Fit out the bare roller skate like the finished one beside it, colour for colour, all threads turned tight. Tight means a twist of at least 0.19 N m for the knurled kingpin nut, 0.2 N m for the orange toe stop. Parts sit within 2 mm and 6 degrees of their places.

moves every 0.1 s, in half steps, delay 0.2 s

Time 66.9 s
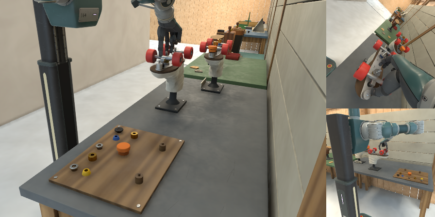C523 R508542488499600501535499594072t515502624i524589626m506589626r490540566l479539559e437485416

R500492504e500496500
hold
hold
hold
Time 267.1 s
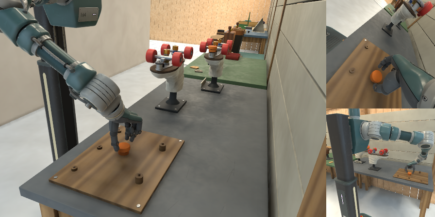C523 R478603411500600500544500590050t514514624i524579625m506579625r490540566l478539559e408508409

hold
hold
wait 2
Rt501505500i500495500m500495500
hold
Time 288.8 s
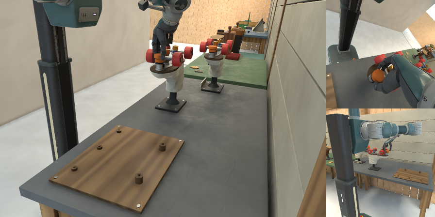C523 R504546475500600500468500595039t515519625i524573626m507574625r490540566l478539559e442489419

R499498502500514500500t501506499i499496499m500497499
R499498502500526500500t502522494i498488496m499491496r500501498l501500499
R499500502500560500500t503529491i498484495m499487495r500500497l501500497e454488476
R499498502500594500500t503526492i498486496m499489496
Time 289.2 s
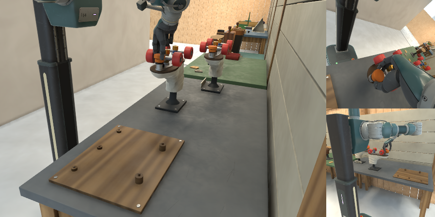C523 R504546475500600500477500597035t515521624i524571625m507571625r490540566l478539559e440489418

R496496503500606500500t503526493i498484497m500488497r500500497
R498498504501602498500t503529491i498482496m500487496r500500497l501500498e433472473
R498498504501592498500t504530490i498481495m500485495l501501498e448454486
R498498504501582498500t504529490i498483495m499487495r500500497l500500498
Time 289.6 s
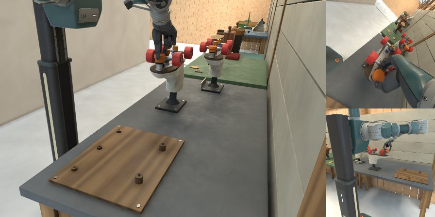C523 R503546475499600499542501591033t514522624i524571626m506571625r490540562l479540556e427484412

R498498504500576500500t504524493i498486496m499489496l500500498
R498498504500574500500t504518496i498489498m500492498r500501497l500500498e488484498
R498498504500574500500t504517496l500501498
R498498504502576501500t503514497i499491498m500494498r500501498l500501498
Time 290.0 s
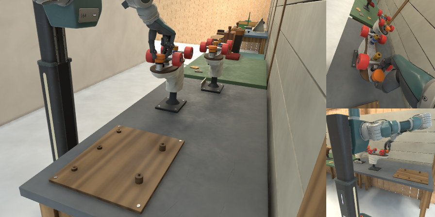C523 R503546475500600499583501556033t514522624i524571626m506570625r490540559l479540553e421477411

R498500504500580500500t503512498i499492498m500495499
R500500504500590500500t503511498r499501499l500501499
R500500504500598500500t503513497i498491498m500495498
R500500504500608500500t503516497i498490498m500493498r499501499
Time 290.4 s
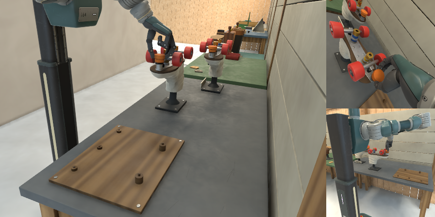C523 R503546474500600500600500504034t514521624i524571626m506571625r490541557l478541551e426477412

R500500504500616500500t503518496i498489498r500502499e601494553
R500500504499620502500t504521495i499487497m500491497
R498500504499622502500e600500571
R497500505501622503500i499488497m500492497e588492574
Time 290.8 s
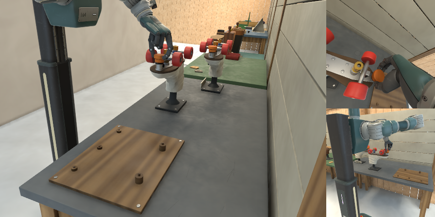C523 R503546474501600501575500433034t513521624i524570626m506570625r490543556l478542551e444476422

R497500505501620503500t505520495i498489497e573460580
R499500506501620503500e561432589
R499500506499620502500e547430586
R499498506499604502500e532450567
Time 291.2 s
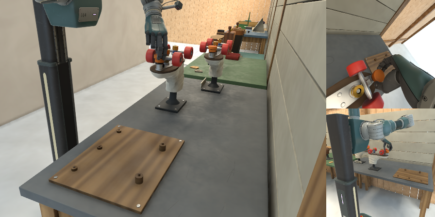C523 R503546474501600500502500400033t514522624i524570626m506570625r490543556l478542551e459469437

R499500506501578503500t505522494i498487496m500491497e521460554
R499500506503554504500i498486496m500490497e511438565
R499500506502538501500t505523494e505430571
R499498506502526501500t505526493i498485496m499489497e504450556
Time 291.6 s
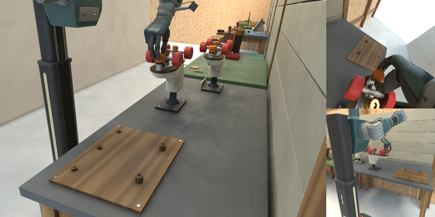C523 R503546474500600499447499415033t514522624i524571625m506571625r490543556l478542551e464458450

R500498504502514501500i498484496
hold
Rt504524493i498485496m500490497
Rt505523494i498486497
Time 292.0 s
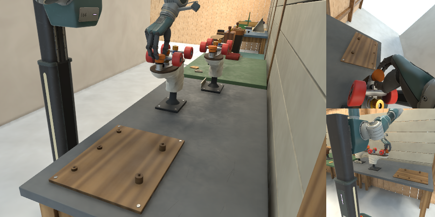C523 R503546474500600499437500422033t514522624i524571625m505570625r490543556l478542551e464451457

Rt504518496i498489498m501493498
Rt501507499i499496499m500497499
R500498504502496501500t500499500i500500499m499500500
R500496504502490501500t500499500i500501500m499501500
R499494506500480500500t500498500i500501500m500502500e497504489
R497494505500450500500t500498500i500502500m500502500e492520464
R498496504500418500500t500495500i500504500m501505500r500499501l500500501e483514455
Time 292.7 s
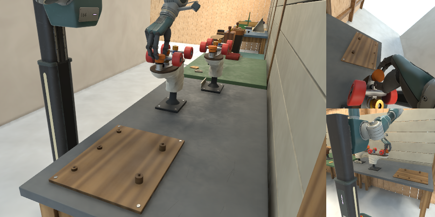C523 R504545474500600500440500420037t514520624i524573625m505572625r490543556l478542551e464451456

R499498502498398499500i500505500m501506500r500498503l500499504
R498498504498392499500i500503500m501504500r500497505l500499503
R497498505498390499500t501499500r500498506l501498505e456500443
R499498502498392499500m500499500r500499504l500500503
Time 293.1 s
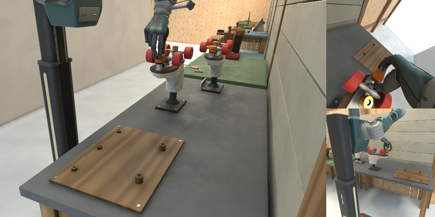C523 R504545474500600500493500400046t514516624i524578626m506578625r490542558l478541553e458451448

R500498500498392499500l500500503
R499498502498392499500r500500502l500500502e427532411
R498498504498392499500r500500502e417562397
R499500502500392500500r500500502
